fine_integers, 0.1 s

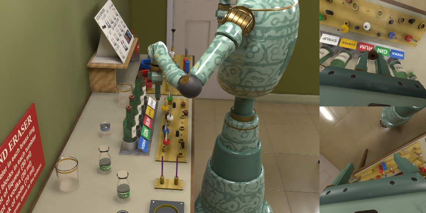R 255 -417 293, -1 0 -100, -1 100 0, 110. L 348 289 185, 0 0 -100, -35 94 1, 24. Base. Camera -300 1708 1011, 36 -79 -50, -91 -41 1
25534,-41708,29317,84,-31323,-63,11000,34762,28864,18529,5535,-30882,-75,2445,0,0,0

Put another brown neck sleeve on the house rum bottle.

25550,-41704,29313,83,-31324,-73,11000,38737,29455,21707,5536,-30905,-58,2101,-6,-15,-1
